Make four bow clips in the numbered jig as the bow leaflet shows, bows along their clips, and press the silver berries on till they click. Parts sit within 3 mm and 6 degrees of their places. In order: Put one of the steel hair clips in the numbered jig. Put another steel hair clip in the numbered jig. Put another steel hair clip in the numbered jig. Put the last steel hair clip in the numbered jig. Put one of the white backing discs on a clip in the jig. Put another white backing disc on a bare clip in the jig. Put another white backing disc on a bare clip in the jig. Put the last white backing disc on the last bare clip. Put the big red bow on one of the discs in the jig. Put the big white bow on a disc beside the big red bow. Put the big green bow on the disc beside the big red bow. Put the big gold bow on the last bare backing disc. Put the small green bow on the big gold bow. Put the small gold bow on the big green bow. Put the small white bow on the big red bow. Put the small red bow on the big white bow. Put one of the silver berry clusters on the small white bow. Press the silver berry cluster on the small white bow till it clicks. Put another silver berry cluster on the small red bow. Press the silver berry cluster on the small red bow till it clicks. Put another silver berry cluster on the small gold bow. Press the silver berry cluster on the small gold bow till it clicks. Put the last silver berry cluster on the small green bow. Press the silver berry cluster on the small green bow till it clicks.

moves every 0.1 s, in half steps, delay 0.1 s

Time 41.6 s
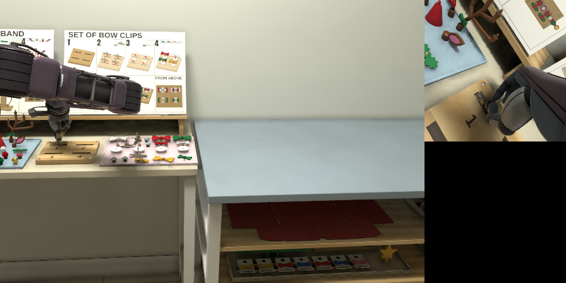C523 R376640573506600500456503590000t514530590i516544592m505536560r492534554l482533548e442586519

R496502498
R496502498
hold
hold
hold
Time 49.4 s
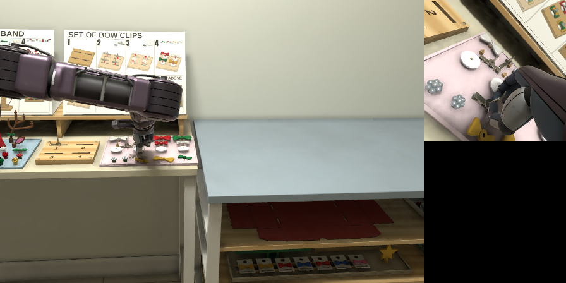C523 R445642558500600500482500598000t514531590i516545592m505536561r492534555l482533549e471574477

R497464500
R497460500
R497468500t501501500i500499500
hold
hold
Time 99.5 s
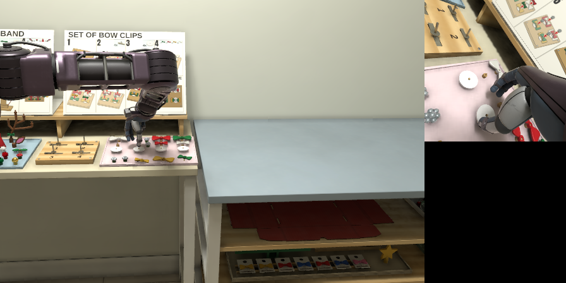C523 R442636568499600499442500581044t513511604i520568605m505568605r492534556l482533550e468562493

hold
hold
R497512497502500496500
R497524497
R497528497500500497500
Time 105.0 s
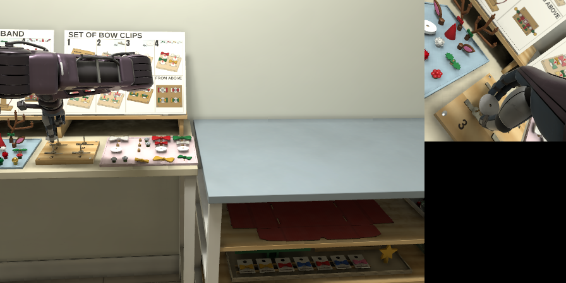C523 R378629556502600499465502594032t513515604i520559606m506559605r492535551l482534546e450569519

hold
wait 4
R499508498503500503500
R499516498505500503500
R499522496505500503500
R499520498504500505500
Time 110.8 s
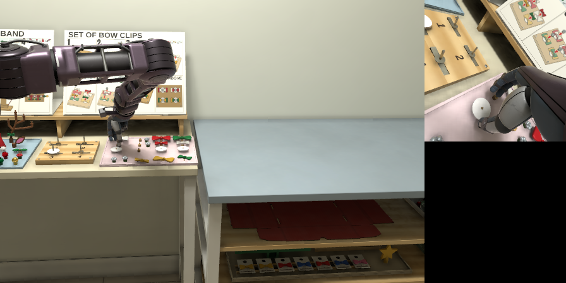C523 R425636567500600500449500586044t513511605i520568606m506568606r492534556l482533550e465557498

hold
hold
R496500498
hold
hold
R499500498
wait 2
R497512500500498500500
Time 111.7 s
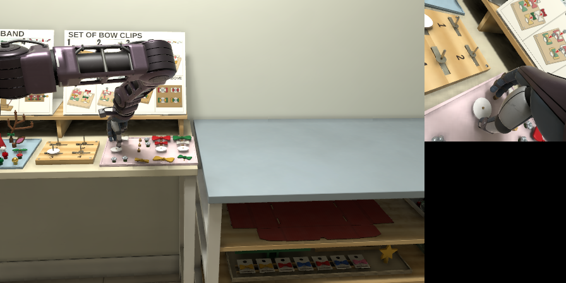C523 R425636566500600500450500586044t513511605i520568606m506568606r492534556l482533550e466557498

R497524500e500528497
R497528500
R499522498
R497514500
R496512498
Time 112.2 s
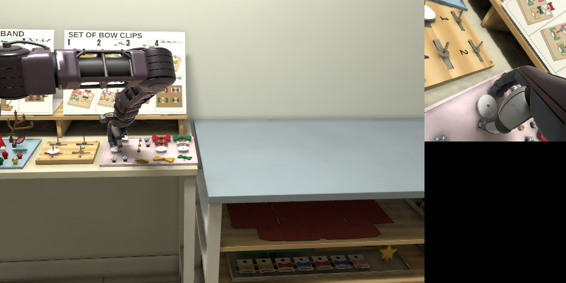C523 R425641566500600500449500586044t513511605i520568606m506568606r492534556l482533550e465562499

hold
R499502498
hold
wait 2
Rt500505500i500494500m500494500
hold
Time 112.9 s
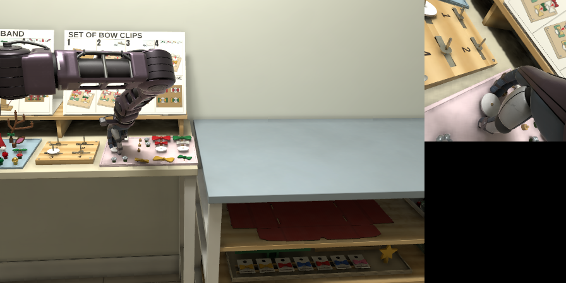C523 R425643566500600500449500586042t513512605i520567606m506567606r492534556l482533550e465562499

Rt500505500i500494500m500494500
Rt500504500i500493500m500494500
Rt500504500i500493500m500494500
Rt500501500i500497499m500498499
Rt500505499i499497499m500497498r500500499l500500499
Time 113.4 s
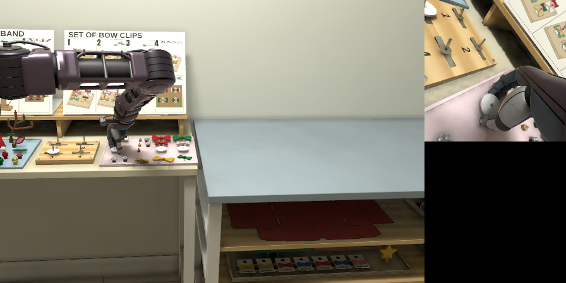C523 R425643566500600500449500586032t513515605i521559606m506560606r492534556l482533550e465562499

R499500498r500500497l500500498
R499498498m500498499
R499486498l500500498
R499474498
R499466498r500501498l500501498
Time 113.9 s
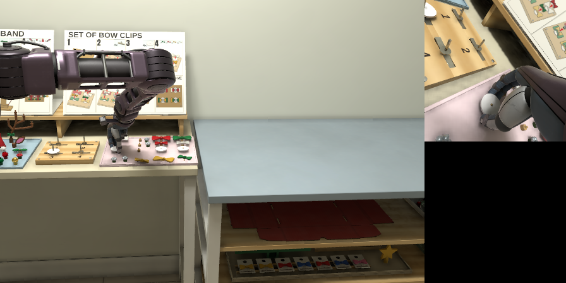C523 R425640566500600500449500586032t513516604i520560606m506561605r492534553l482533547e466561498

R497468500
R497478500
hold
hold
hold
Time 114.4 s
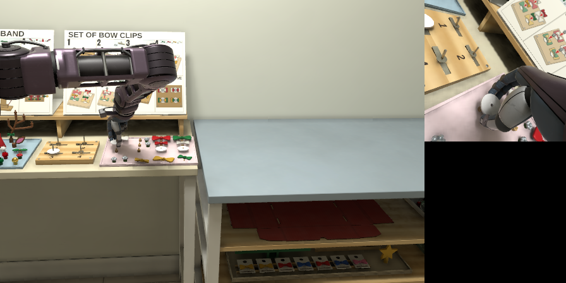C523 R425636566500600500449500586032t513516604i520560606m506561605r492535551l482534546e466559497

R474494503
R447490508500504500500
R418484511500506500500
R402482510500510500500
R391480512500510500500
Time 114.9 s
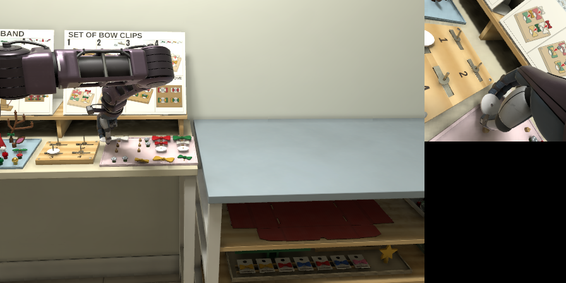C523 R411634568500600500452500588032t513516604i520560606m506561605r492535551l482534546e463561503

R389478513500512500500e462518557
R389478513498512501500e452512565
R391478512500512503500e444512567
R398482511501510502500e444512561
R414484509
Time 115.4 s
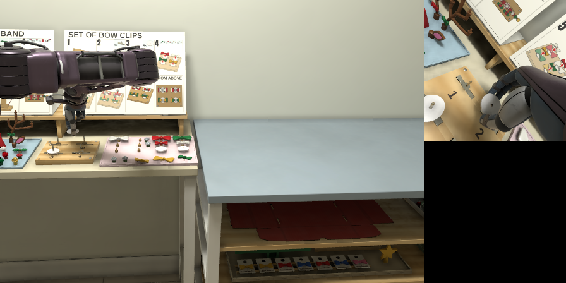C523 R385629571499600499461500592032t513516604i520560606m506561605r492535551l482534546e451565518

R437500505500504500500
R461512503
R483514501
hold
hold
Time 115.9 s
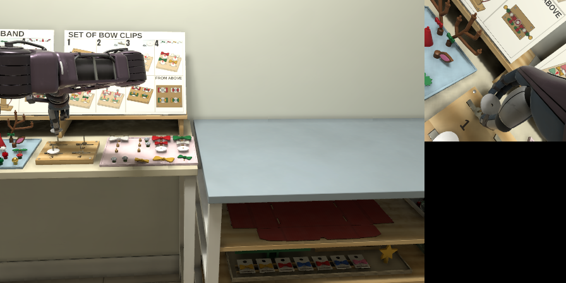C523 R376630572499600499463500593032t513516604i520560606m506561605r492535551l482534546e445568523

hold
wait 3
R499508498
R499516498498500501500
R499520498
R497518500
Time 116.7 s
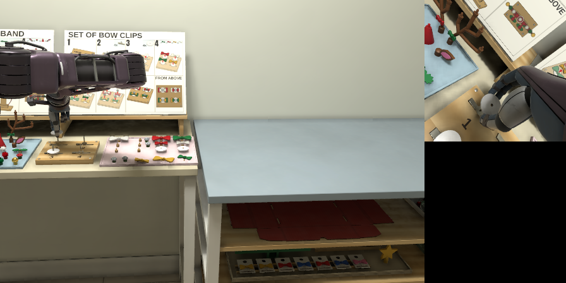C523 R376632572498600498463501593032t513516604i520560606m506561605r492535551l482534546e445570523

R497514500
R498510501
R498508501
R498508501
R497506500
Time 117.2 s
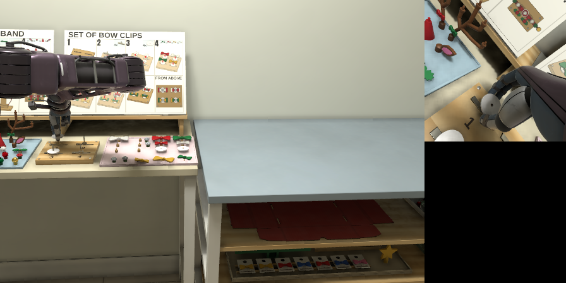C523 R376635572498600498463501593032t513516604i520560606m506561605r492535551l482534546e444572523

hold
hold
hold
R499512498
R499524498
R499526498t501504499m499498500
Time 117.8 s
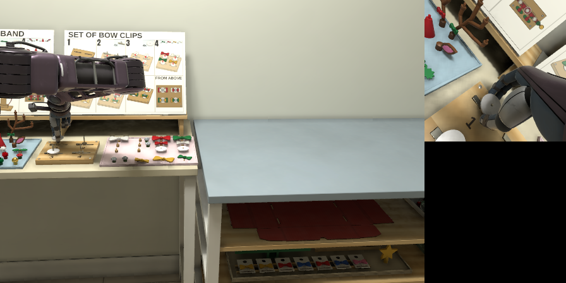C523 R377638572498600498463501593032t513516604i520560606m506561605r492535551l482534546e444574523

R497520500
R496512498
hold
hold
Rt500504500i500498499
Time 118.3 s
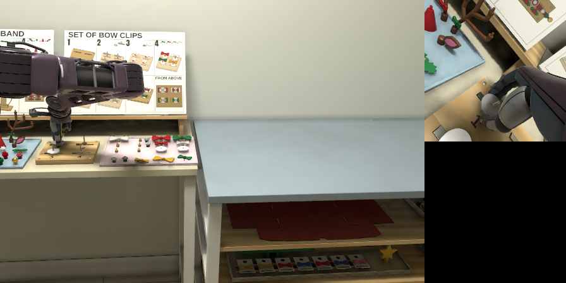C523 R376640572498600499463501593032t513516604i520559606m505560605r492535551l482534546e444575523

Rt500501500i500499500m500499500
Rt500499500i500501500m500501500
Rt500497500i500504500m500504500
Rt500496500i500505500m500505500
hold
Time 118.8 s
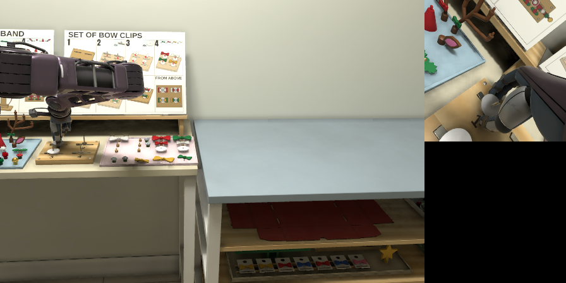C523 R376641572498600499463501593037t513513604i520562605m505562605r492535551l482534546e444576522

Rt500499500m500504501
Rt500501500i500503501
Rm500503501
Ri500503500
hold
Ri500503500m500503500
Ri500502500
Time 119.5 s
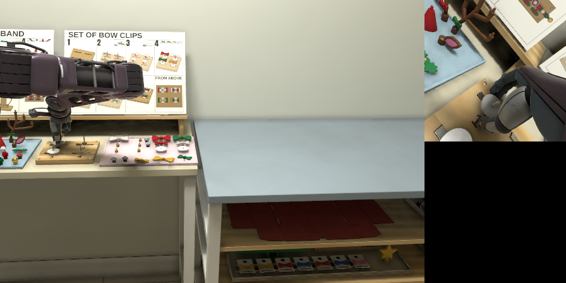C523 R376641572498600499463500593041t513512604i520566606m505566605r492535551l482534546e444576522

hold
R503488500t500498500i500506499m500505500r500500502l500500501
R508464501m501505500r500499502l500499502e513464500
R528448500500496500500i500502500m501502500r500499503l500499502e530448489
R561448496500490500500i500498500m501499500r500500502l501499502
R594466495499484498500m500498500r500500502l500500501
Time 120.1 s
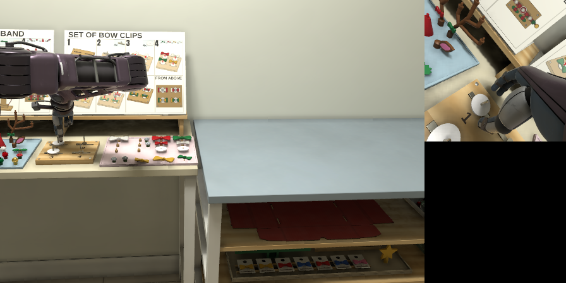C523 R382633572498600499460500592047t513511604i520570605m506570605r492534554l482533548e449568520

R610488495499478498500l500500502
R614504494500474500500
R614508494500470500500
R614508497502470499500
R612508498502470499500
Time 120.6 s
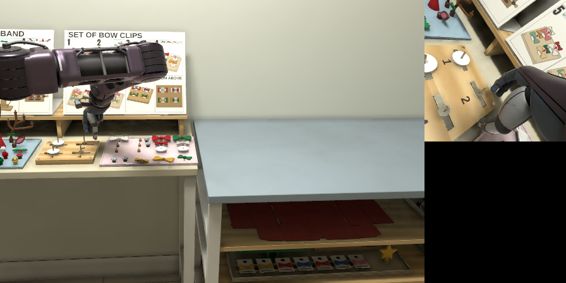C523 R411632571499600499441501580045t513510604i520568605m505569605r492534555l482533550e461558507

R613508495502468499500
R611508494500466500500
R611508494500466500500
R613508495502468499500
R611508494502470499500
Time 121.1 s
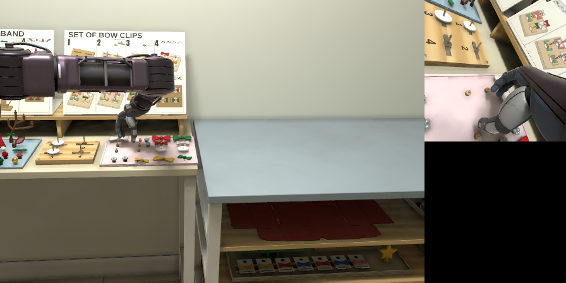C523 R440635571500600499422500562045t513510604i520568605m505569605r492534555l482533550e465567497

R604506494502474499500
R587506496502480499500
R566504498500486497500
R544502500500492497500
R520500499
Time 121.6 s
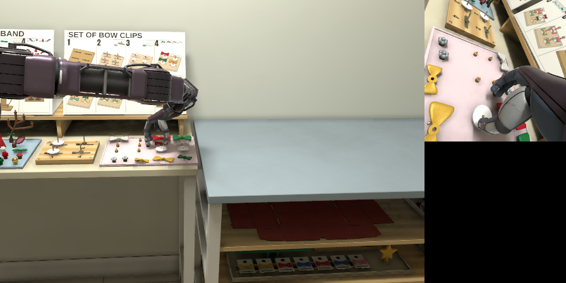C523 R460636570500600500413500549045t513510604i520568605m505569605r492534555l482533550e462573501

R504500499
hold
hold
R497512500
R497524500
R497528500e490510510
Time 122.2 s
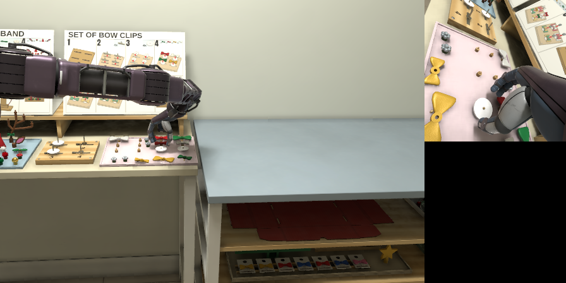C523 R461639570500600500413500549045t513510604i520568605m505569605r492534555l482533550e461574502

R497520500
R497514500
R499512498
R499506498
hold
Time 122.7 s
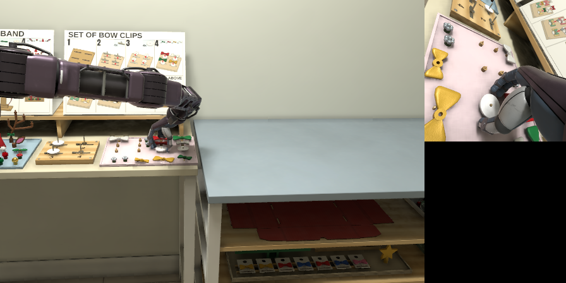C523 R461643570500600500413500549045t513510604i520568605m505569605r492534555l482533550e460576504

hold
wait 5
Rt500505500i500495500m500495500
hold
Ri500495500m500495500
Rt500504500i500496500m500495500
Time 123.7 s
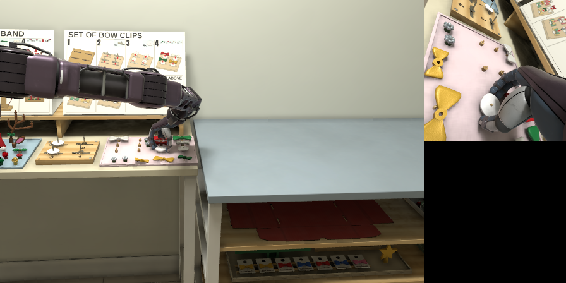C523 R461643570500600500413500549036t513515604i520564605m505564605r492534555l482533550e460576504

Rt500504500i500496500m500495500
Ri500496500m500495500
Rt500499500i500496500m500501500
Rt500504499i500499500m500499499
Rt500506499m500498499r500500498l501500498
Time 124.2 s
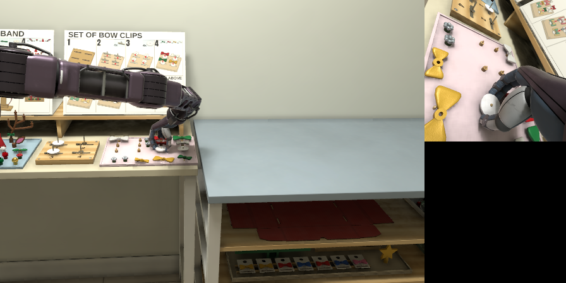C523 R461643570500600500413500549033t513515604i520560605m505561605r492534555l482533550e460576504

hold
R499490498r500500497
R497478500i500498500l500500498
R497468500t500504500r500501498
R499466498
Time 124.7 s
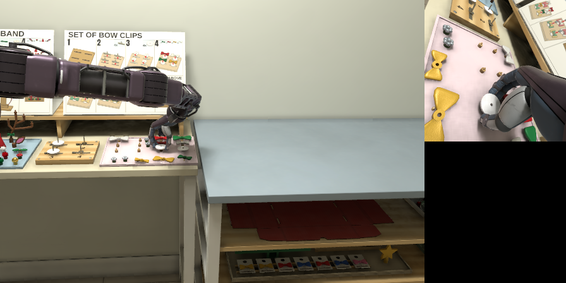C523 R461639570500600500413500549032t513516604i520561606m505561605r492534552l482533547e461574503

R499472498
hold
hold
hold
R473496502498504501500
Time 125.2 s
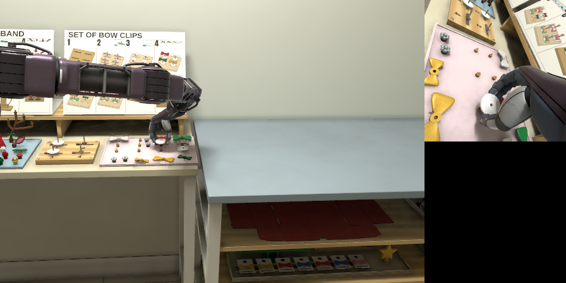C523 R461636570500600500413500549032t513516605i520561606m505561605r492535551l482533547e462572502

R446492503498508501500
R416488505500514500500
R399486506501520502500e515474480
R387486508500526503500
R384486507498530504500
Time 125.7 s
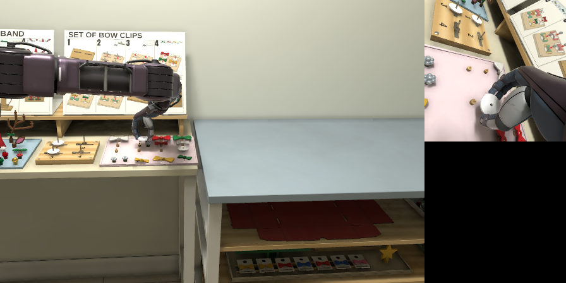C523 R441634572499600499421500561032t513516605i520561606m505561605r492535551l482533547e465567498

R384486507500530503500
R386486506501530504500e490458526
R386486506501530504500
R387484508498530504500
R394486507498524504500
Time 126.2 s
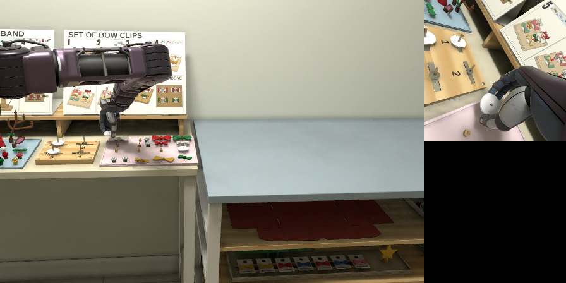C523 R413631573496600499438498579032t513516605i520561606m505561605r492535551l482533547e461557506

R409490505500520503500
R430496503501514502500
R453500503501510502500
R474500503
R490500500
